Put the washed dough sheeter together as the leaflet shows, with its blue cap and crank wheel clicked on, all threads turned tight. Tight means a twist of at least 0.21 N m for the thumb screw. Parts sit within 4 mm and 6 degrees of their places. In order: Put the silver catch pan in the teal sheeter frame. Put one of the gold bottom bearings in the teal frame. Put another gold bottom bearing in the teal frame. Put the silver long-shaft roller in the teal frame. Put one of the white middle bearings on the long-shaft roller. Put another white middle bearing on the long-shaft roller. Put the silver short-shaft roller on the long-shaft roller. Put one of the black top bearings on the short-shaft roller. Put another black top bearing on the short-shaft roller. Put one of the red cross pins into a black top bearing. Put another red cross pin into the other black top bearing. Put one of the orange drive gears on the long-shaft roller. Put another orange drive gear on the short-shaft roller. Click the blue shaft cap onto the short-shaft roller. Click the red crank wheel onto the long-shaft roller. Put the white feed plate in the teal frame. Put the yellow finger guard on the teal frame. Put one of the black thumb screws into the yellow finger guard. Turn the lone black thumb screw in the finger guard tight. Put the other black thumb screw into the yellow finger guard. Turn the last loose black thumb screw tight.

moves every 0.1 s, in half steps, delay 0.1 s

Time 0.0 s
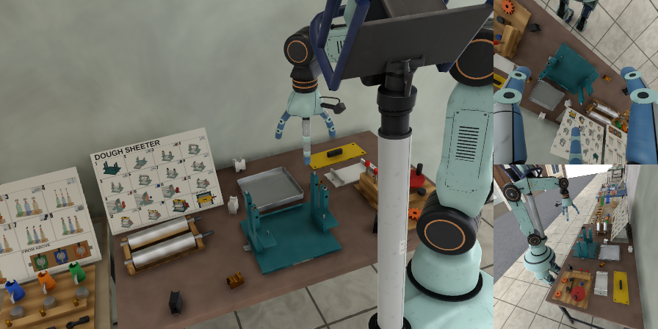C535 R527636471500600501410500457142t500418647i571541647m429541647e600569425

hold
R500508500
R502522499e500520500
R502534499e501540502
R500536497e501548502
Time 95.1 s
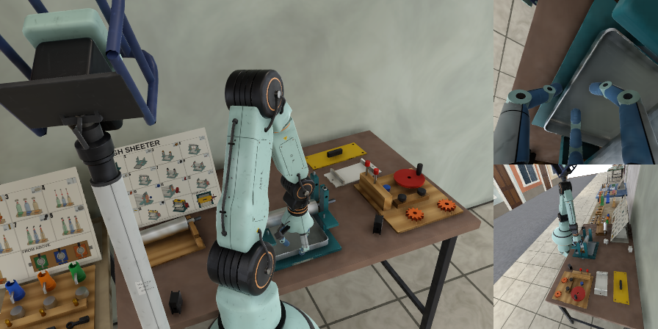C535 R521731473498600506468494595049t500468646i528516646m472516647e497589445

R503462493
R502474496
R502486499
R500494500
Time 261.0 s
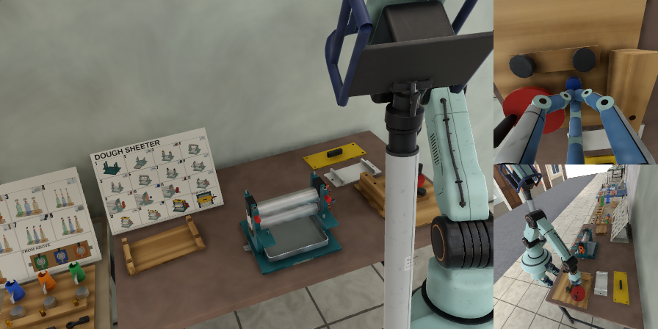C535 R616731536500600500405500530000t500492646i505502647m495503647e608606476

R500478497500488500500t500485500i513509499m487508499
R500480497500488500500t500480500i518512500m481511500
R499478498500488500500
R500478497500490500500t500493501m491505501
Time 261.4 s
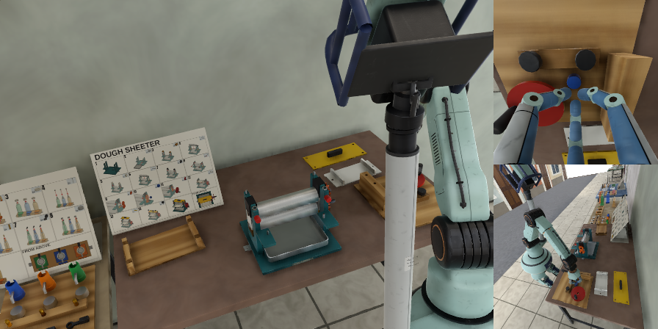C535 R616727535500600500403500523020t500480646i515508645m485508646e608603473

R500480497500490500500
R500482500500490500500m499501500
R500488500
R500494500500498500500
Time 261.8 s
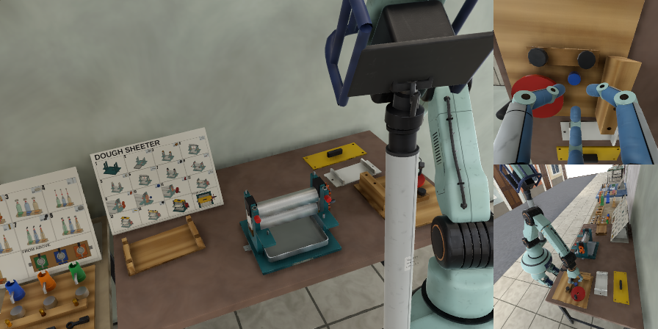C535 R616723535500600500401500516039t500472647i524514646m477513647e608601471

R500498500500498500500
hold
hold
hold
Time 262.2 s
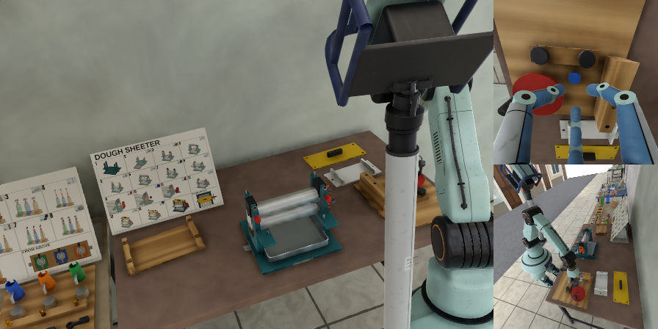C535 R616722535500600500401500513039t500472647i524514646m476514647e608601470

hold
R507524493500508500500
R511548487500514500500
R509558491500510500500
R504554495
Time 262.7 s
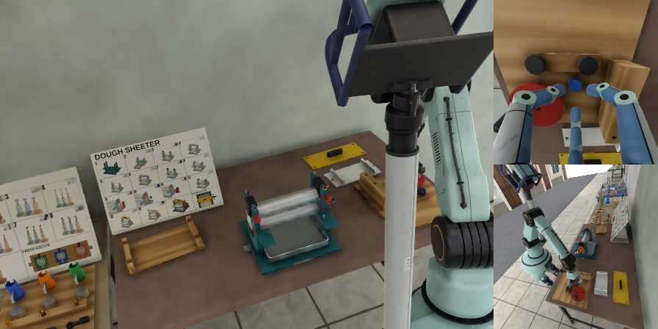C535 R617728533500600500402500519039t500472647i524514646m476514647e608602472

R500542497
R500528500
R500514500
hold
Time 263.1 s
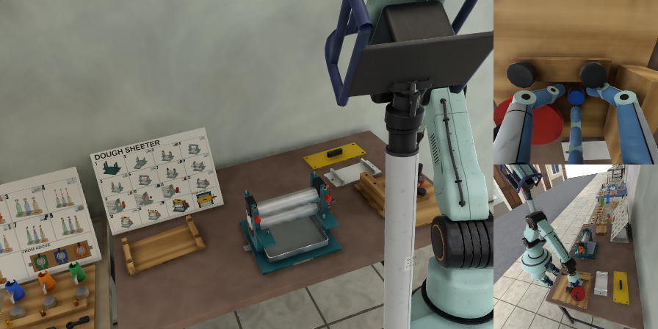C535 R617737533500600500402500520039t500472647i524514646m476514647e609607477

hold
hold
Rt500506499i496498500m504498500
hold
Rt500506500i496498500m504497500
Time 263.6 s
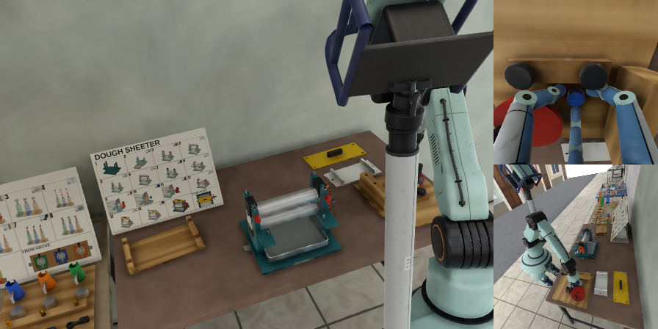C535 R617737533500600500402500520035t500476647i522513646m478513647e609607477

Rt500504500i496497500m504497500
Rt500504500m504497500
Rt500505500i496497500m505498500
Rt500501500i499500500m501499500
Rt500512494i484491492m516491491
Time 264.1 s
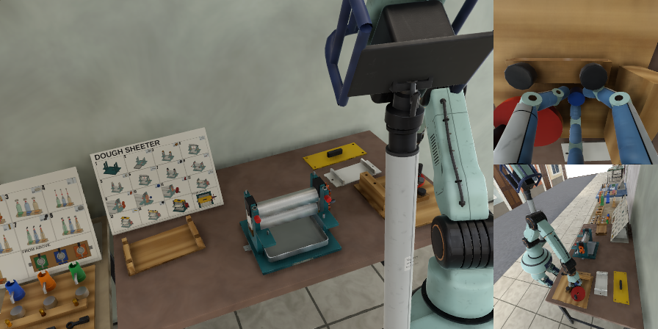C535 R617737533500600500402500520025t500481647i519511647m482511647e609607477

Rt500524486i470483479m530482478
Rt500531479i463478468m538478467
hold
Rt500529481m537480470
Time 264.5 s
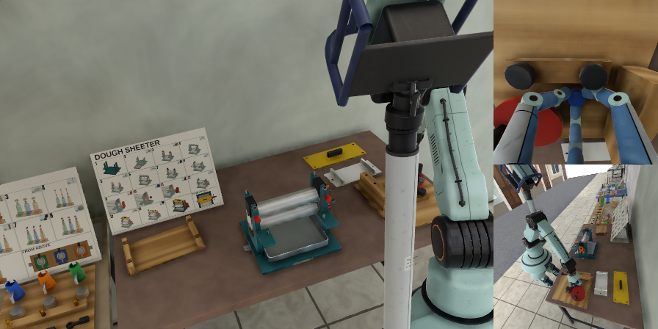C535 R617737533500600500402500520021t500483646i517510646m483509646e609607477

hold
hold
R500476500
R498448501498500501500
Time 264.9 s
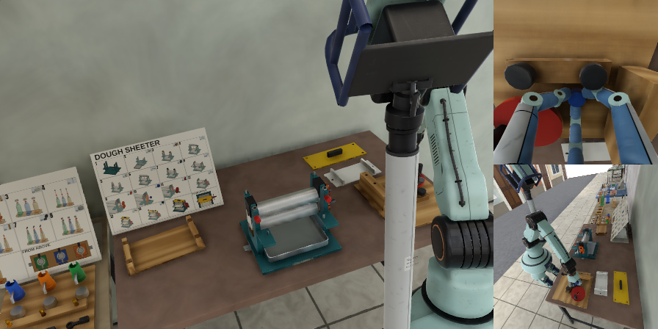C535 R617736533500600500402500520020t500484645i517510646m483509645e609607477

R490426497492502503500
R480418492484506509500
R470430489477508516500
R463450487474510521500
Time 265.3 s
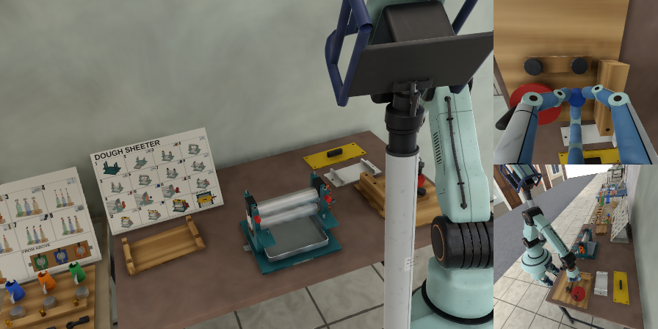C535 R614720531495600493403497523020t500484645i517510646m483509645e608601471

R461468486471510525500
R461476486470508527500
R462480485473508527500
R461484484474510529500
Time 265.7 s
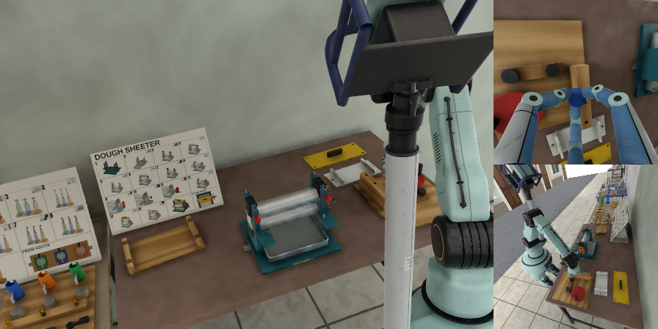C535 R605713528477594474406486531020t500484645i517510646m483509645e609603473

R461488484475510530500
R461490484476508532500
R461490484478508531500
R463492482481510531500
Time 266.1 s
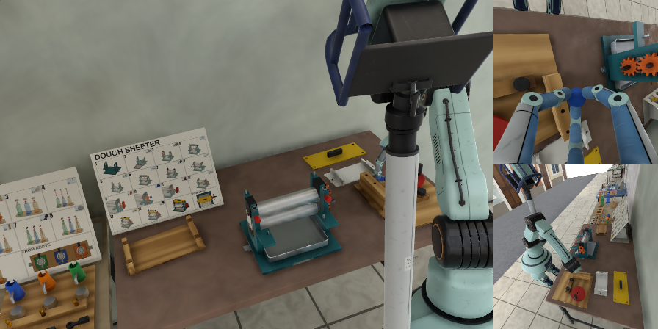C535 R596710523456580460413472541020t500484645i517510646m483509645e612608478

R463494482482510533500
R463494482482510533500
R463496482483510534500
R463498482484512536500
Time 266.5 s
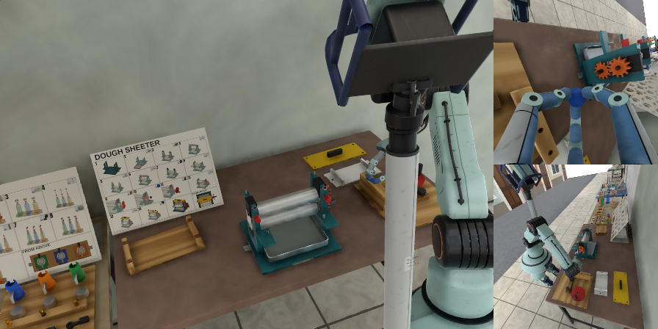C535 R587708519436561454425459552020t500484645i517510646m483509645e614613482

R463498482486512535500
R463498482487512534500
R463500482488512535500
R462502481491514536500
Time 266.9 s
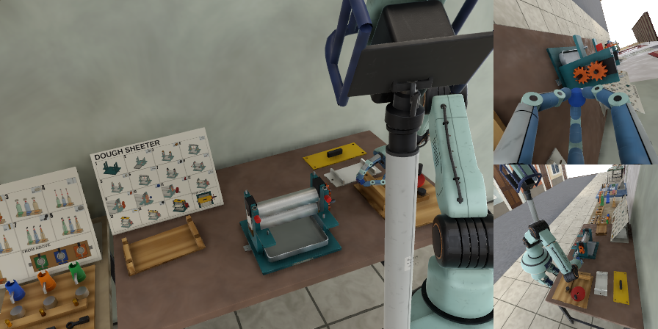C535 R578707516419538456442448562020t500484645i517510646m483509645e615618485

R462500481493514535500
R464500481493514535500
R466502483495514531500t500528482i463479468m537481470
R470504485497512527500
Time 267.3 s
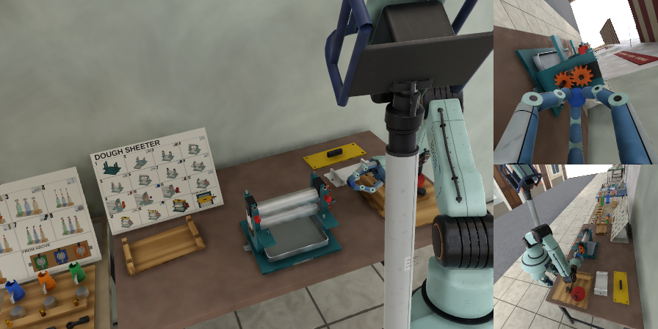C535 R571706512409515462461439569020t500484645i517510646m483509645e616624489

R480502490498508518500
R489500495498506511500
R496500498499502506500
R499500498
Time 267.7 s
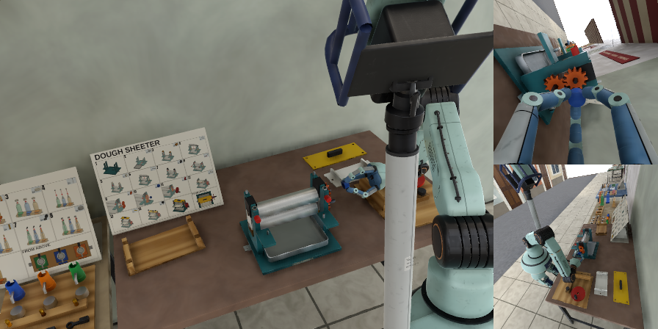C535 R566706510405500469476436573020t500484645i516510646m483509645e615628491

hold
hold
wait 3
R481502491
R464504484
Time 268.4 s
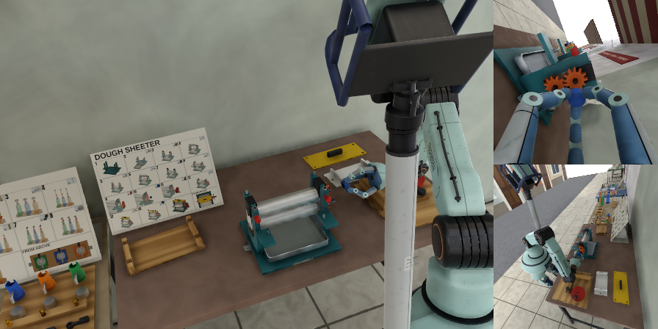C535 R565706510405500468476436573020t500484645i516510646m483509645e615628491

R457502481
R462500485
R470500489
R480500492
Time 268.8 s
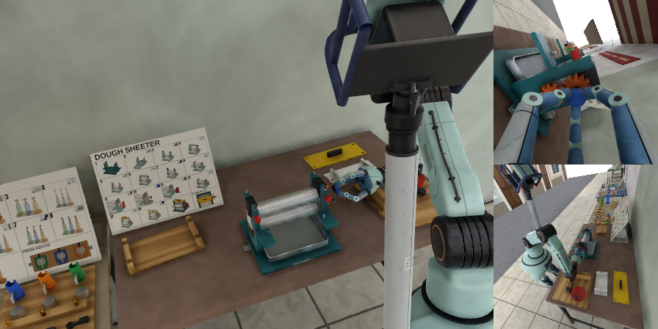C535 R557706506405500468475436573020t500484645i516510646m483509645e610627491

R484500494
R487500495
R490500497m538482470
hold
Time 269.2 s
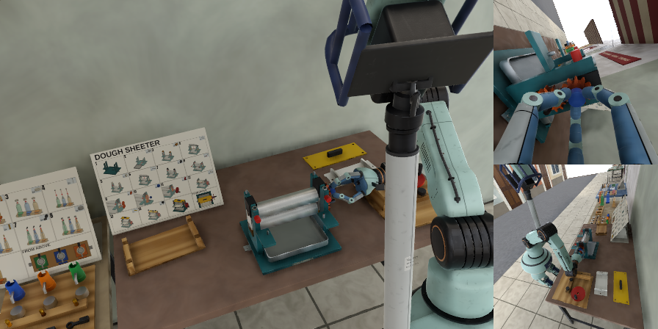C535 R553706505405500468475436573020t500484645i516510646m483509645e607627491

hold
Rt500523486i468481474m533484477
Rt500519489i472484479m528487482
R493500497
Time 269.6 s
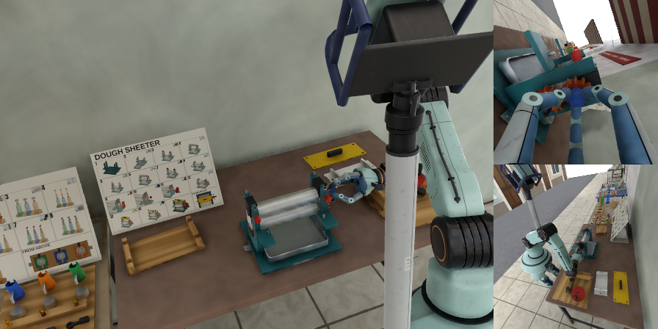C535 R553706505405500468476436573021t500484645i517510646m484510646e607626491

R487500495
R484500494
R484500494t500519490i472484480
R487500495t500522488i469483477m532485479
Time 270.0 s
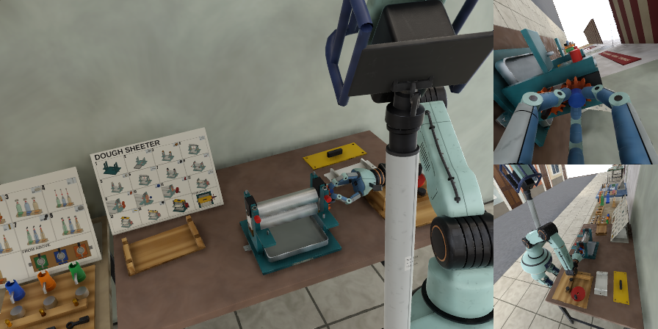C535 R551706504405500468476436573020t500484645i517509645m484510645e606626491

Rt500525485i466482473m535483474
R489500495500500497500t500528482i463480469m537481470
Ri464481470
R491500494500500500500m537481471
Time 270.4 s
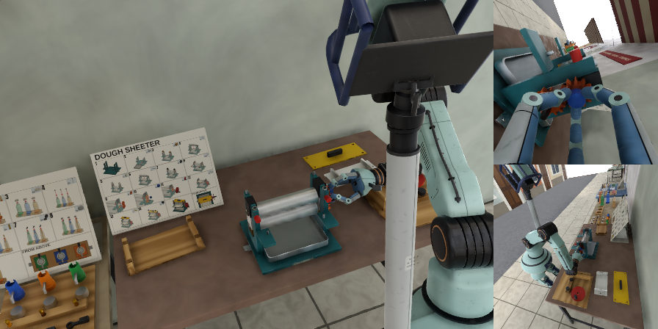C535 R551706504405501469476436573020t500484645i516509644m484510645e606626490

hold
hold
R499500498
R508500501
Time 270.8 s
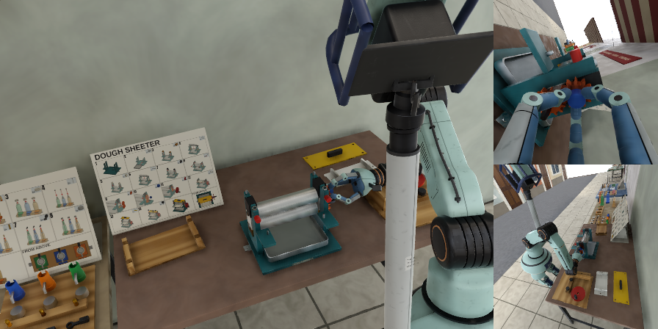C535 R551706504405501469476436573019t500484645i516509644m484510645e606626490

R508500501
R508500501t500525485i466483475m534483475
Rt500527483i464481471m537481471
Rt500527482m537481470
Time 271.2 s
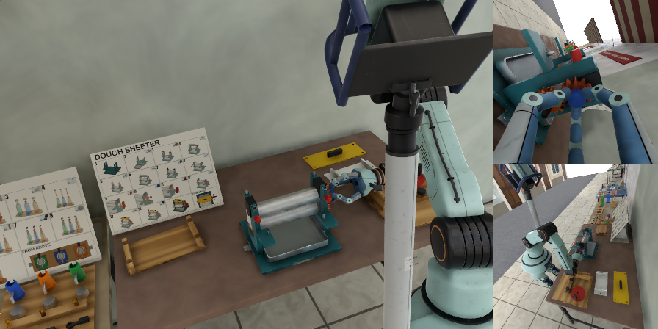C535 R552706505405501469476436573020t500484645i516509644m484510645e606626490

Rt500521488i470485480m530485480
Rt500508497i489494495m511494495
Rt500499500i501500500m499500500
Rt500497500i502501500m498502500
Rt500496500i503502500m498502500
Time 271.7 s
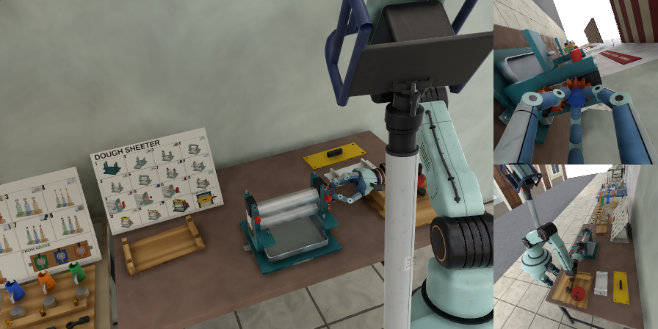C535 R552706505405501469476436573023t500482646i517510645m482510646e607626490

Rt500498499
hold
Ri499499500
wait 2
Rt500501502i498499502m503498501
hold
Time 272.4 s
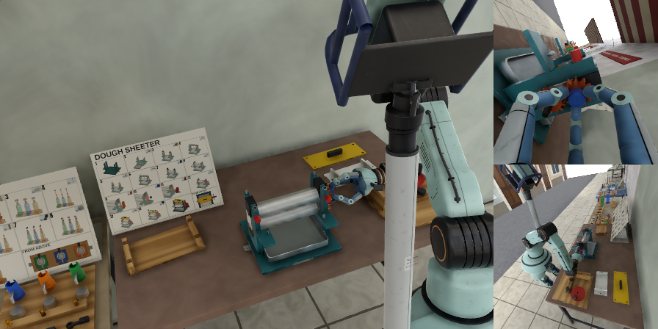C535 R552706505405501469476436573028t500479645i519511645m480512646e607626490

Rt500502501i497498501m504497500
Rt500505500i498499500m500500499
Rt500505500i499500499m500500499
Rt500505498i491495496m509495496
Rt500516491i476486486m526485486
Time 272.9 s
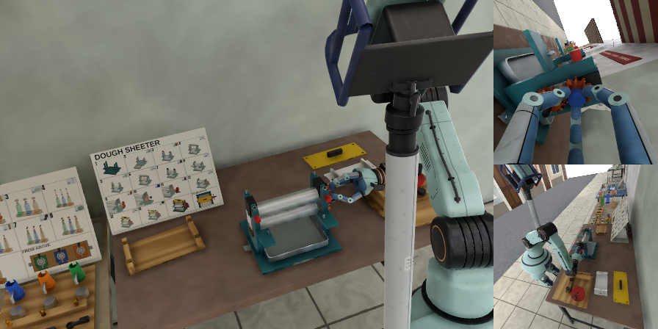C535 R552706505405501469476436573025t500482647i518510647m480512647e607626490

Rt500527482i465479472m537479472
Rt500530480i462479467m539477467
Rt500529480
Ri462481468
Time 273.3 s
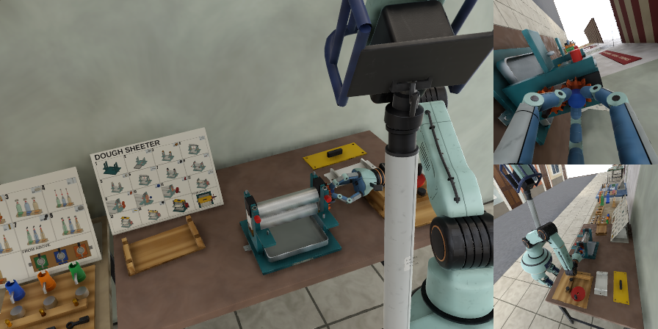C535 R552706505405501469476436573019t500485645i516507646m483510646e606626490

hold
hold
R507500503
R510500503
hold
R510500503
Ri462482468
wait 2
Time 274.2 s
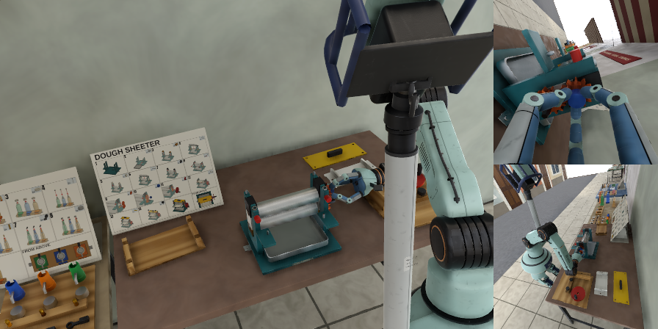C535 R552706505405501469476436573019t500485645i516508646m483510646e606626490

R506500501
R503500500
R501500502i461483469
hold
hold
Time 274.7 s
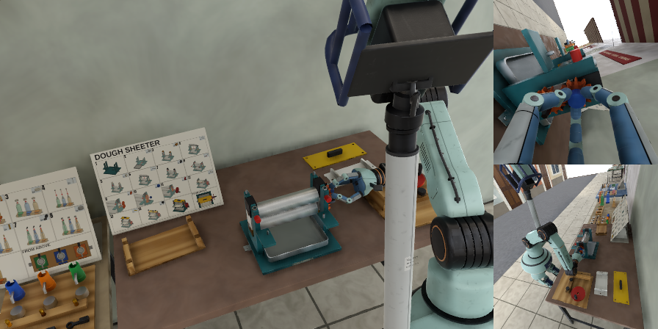C535 R552706505405501469476436573019t500485645i515508646m483510646e606626490

hold
Rt500521487i471486480m529483480
Rt500506497i490496496m510494496
Rt500499500i501500500m499501500
R502502499t500497500i503501500m498502500
Rt500495500i504502500m496503500
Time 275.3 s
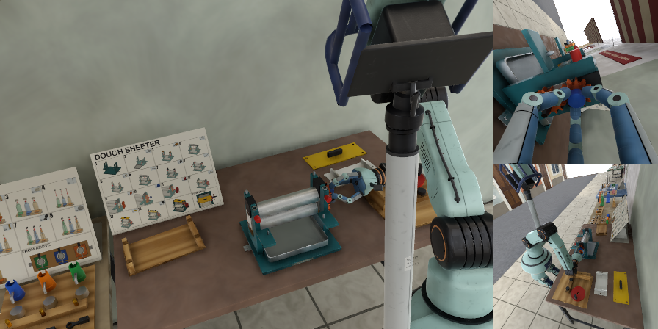C535 R552706505405501469476436573024t500482646i517509647m481511647e606626490

Rt500491500i506504500m494503500
Ri505504500
Rm498501500
Rt500499501i501501500m501500500
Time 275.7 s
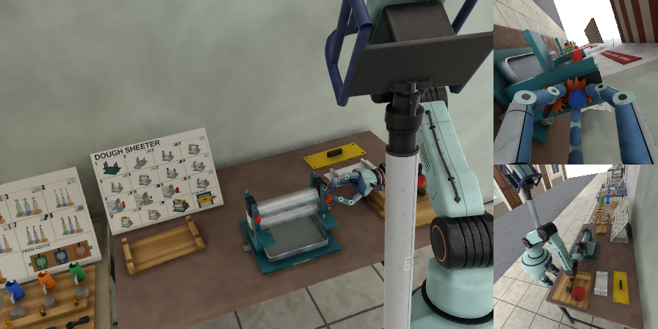C535 R552707505405501469476436573038t500474646i523513646m476514647e606626490

hold
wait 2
R504500502t500499500m499500500
R520500508t500487500i511506500m489506500
R542498514t500475500i521512500m479512500
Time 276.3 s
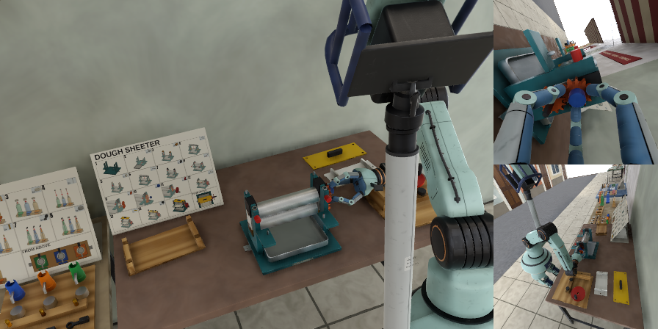C535 R553707505405501469476436573039t500472647i524514646m476514647e607626490

R564488523499498496500t500467500i529517500m471517500
R575480530499496491500t500469500i528516500m472516500
R571480533498492480500t500481499m481511499
R561486533498490470500
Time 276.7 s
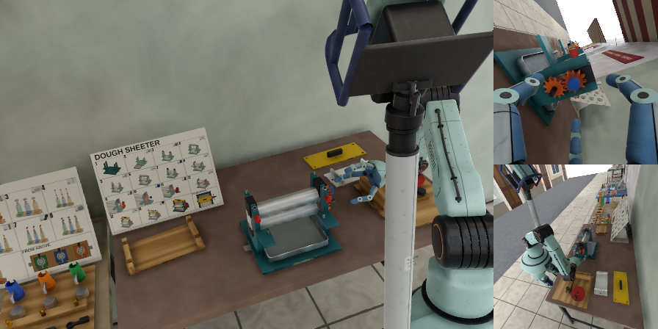C535 R565704509406504467472437573105t500438648i552530648m448530648e614625490

R554492530497488465500
R551498530498490462500
R548500529499492461500
R545502529500492463500
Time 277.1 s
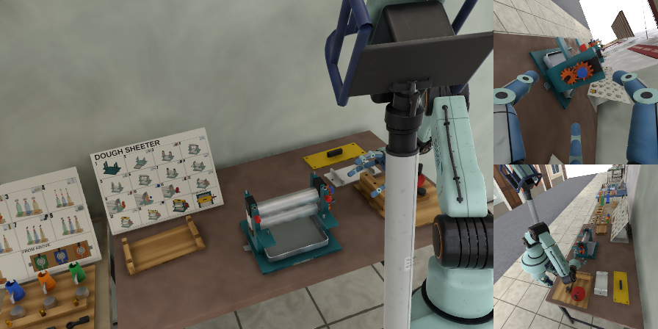C535 R579703517413530460450450571124t500430647i561535647m439535647e618620486

R545504529503494463500
R545506529505496462500
R544506527505498462500
R543508526508498463500
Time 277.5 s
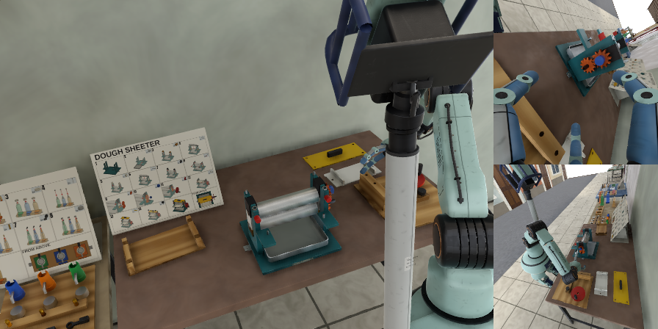C535 R590705523427553457435465568124t500430647i561535647m439535647e618617484

R543510526509500461500
R543510526510500463500
R541510527513502463500
R540510525515502462500
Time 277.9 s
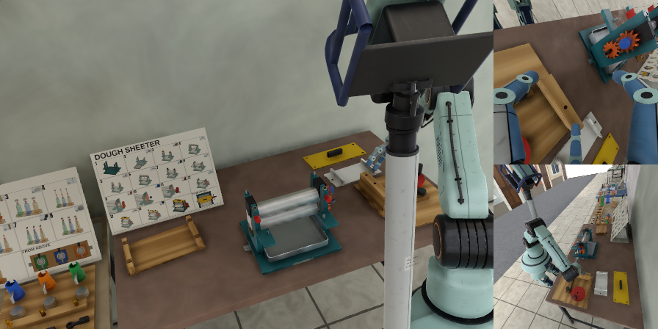C535 R600707529444574462428480566124t500430647i561535647m439535647e617614482

R542512524516504464500
R540512525517504466500
R540514525518504467500
R540514525521506468500
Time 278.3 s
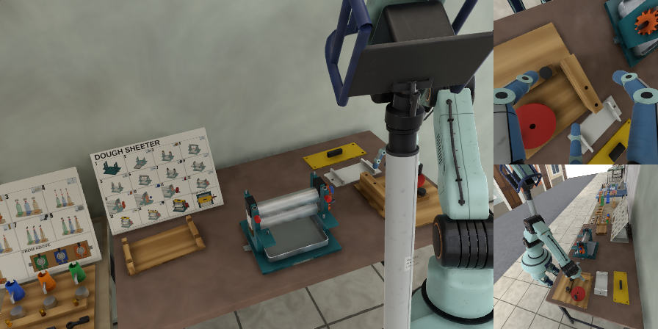C535 R610711535465590473426491566124t500430647i561535647m439535647e615610479

R541514522524506468500
R541514522525506470500
R542514524526506471500
R542516524527506473500
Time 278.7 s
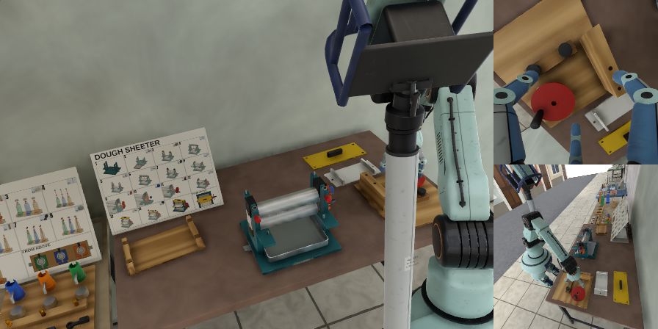C535 R619714541486599491428496569124t500430647i561535647m439535647e613605475

R540516521527506476500
R533514518523506481500
R521510512517504486500
R512506506509502491500
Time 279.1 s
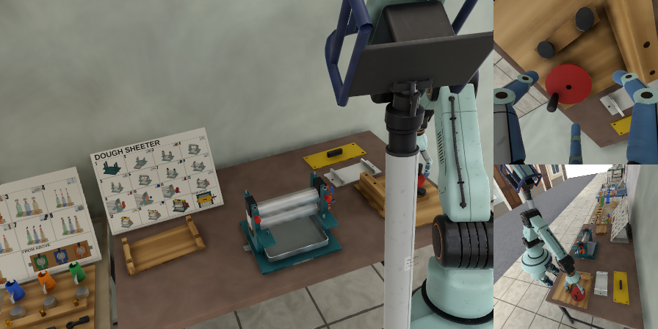C535 R628717546501600509430494571124t500430647i561535647m439535647e612602472

R505502504505500497500
hold
hold
hold
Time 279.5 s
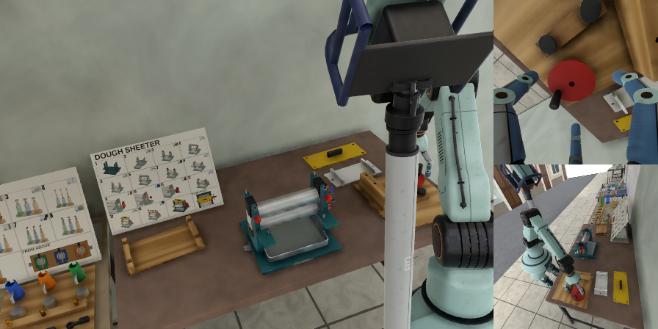C535 R629717547504599513430494571124t500430647i561535647m439535647e612602472

hold
Rt500499500i493496500m498501500
hold
hold
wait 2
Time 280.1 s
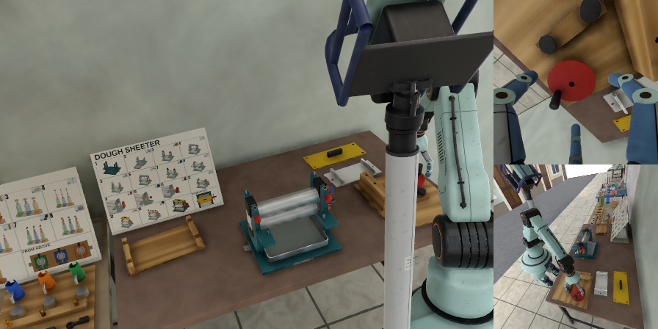C535 R629717547504599512430494571121t500429646i554531647m437536647e612602472

Ri499500500
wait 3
R504516502
R508534504
R506540505499502498500
R503536505
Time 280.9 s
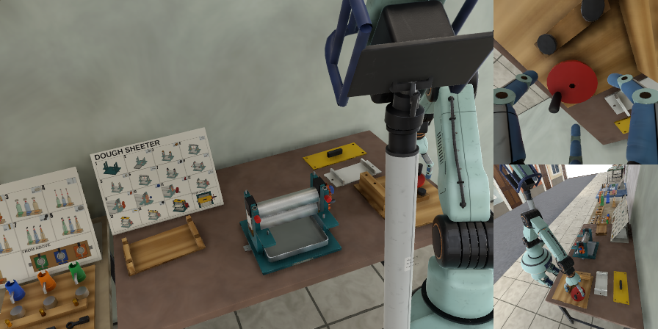C535 R630721547504599512430494571121t500429647i554531647m437536647e613604474

R500536503500500500500
R500536503
R501534504
R501532504
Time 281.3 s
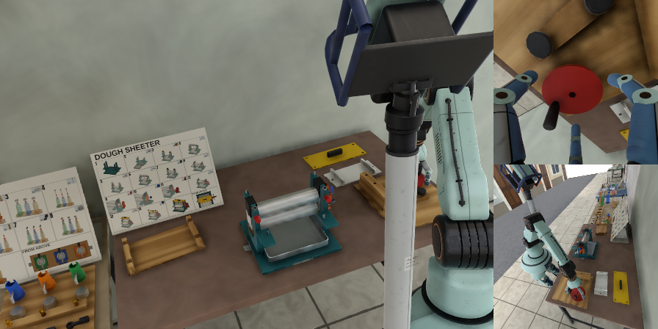C535 R630729548504599512430494571121t500429647i554531647m437536647e613608478

R502528503
R502520503
R501512502
R500504500
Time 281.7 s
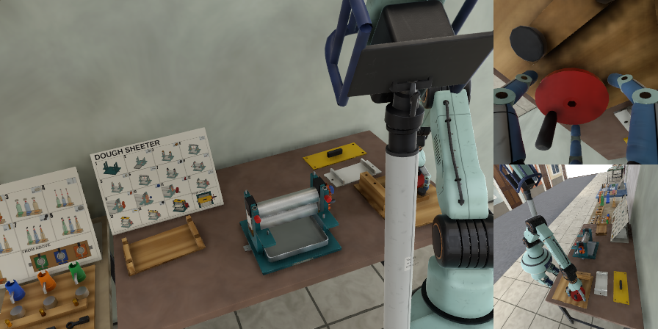C535 R630735549504599512430494571121t500429647i554531647m437536647e614612481

hold
hold
Rt500507500i496498500m505497500
hold
Ri496498500
